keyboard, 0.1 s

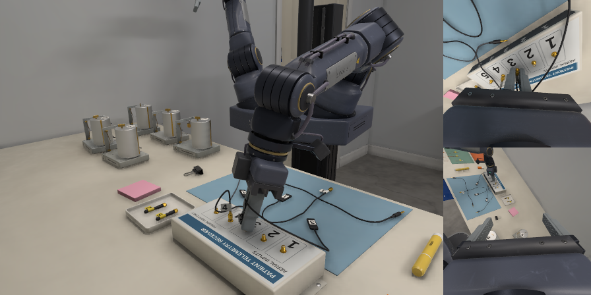R -127 -125 1021, -11 59 -80, -90 -40 -17, 110. L 32 288 471, -26 97 -2, 8 0 -100, 8. Camera 346, -1 32 95, 100 4 0

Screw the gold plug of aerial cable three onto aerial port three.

L> q1 z15
